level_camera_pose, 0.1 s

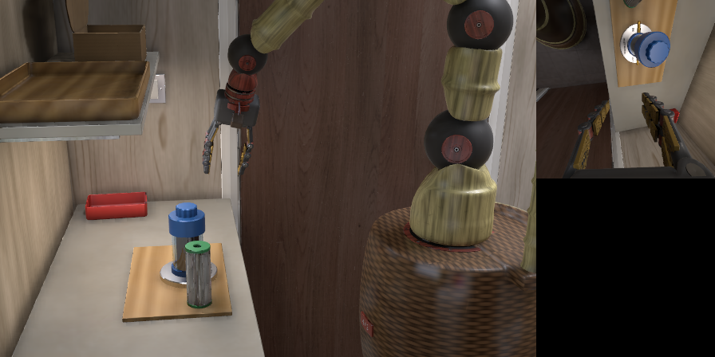R -98 427 1415, -20 93 30, -98 -17 -13, 66. Base. Camera 676, 0 31 95, 100 0 0
R476607604480593530402483487066 B500500500

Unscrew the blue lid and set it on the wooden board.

R471609597481596523406475525066
